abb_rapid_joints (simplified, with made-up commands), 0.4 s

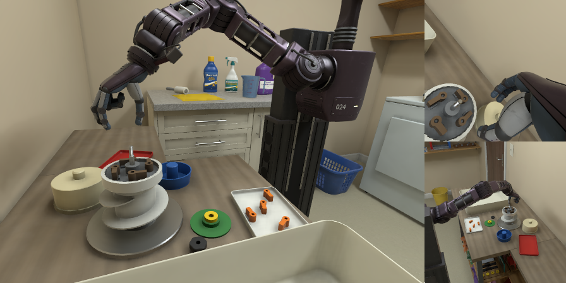R joints 30 130 -65 88 95 -41 55, 200 -688 1018, 0 0 -100, 24 -97 0, 48, tips 12 9 105, 20 69 106, 5 70 105, -8 34 55, -18 33 50. Torso joints 607. Base. Camera 670 -652 1139, -89 30 -34, 31 95 4
MoveAbsJ [30.0,129.7,-64.6,88.3,95.3,-41.5,54.9], v10, fine, tool0;
g_MoveTo 48.0;
Set_thumb [12.5,9.0,104.6];
Set_index [19.6,69.4,105.5];
Set_middle [5.3,69.8,105.4];
Set_ring [-8.4,33.5,55.4];
Set_little [-17.8,32.5,50.0];
Set_torso [607.3];
Set_base [0.0,0.0,0.0];

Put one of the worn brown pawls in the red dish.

MoveAbsJ [29.7,129.7,-64.3,88.4,95.2,-41.6,55.2], v80, fine, tool0;
g_MoveTo 47.9;
Set_thumb [12.6,8.2,104.6];
Set_index [19.5,69.3,105.5];
Set_middle [5.3,69.8,105.5];
Set_ring [-8.5,34.2,54.6];
Set_little [-17.6,32.5,50.1];
Set_base [-57.8,-16.9,6.9];
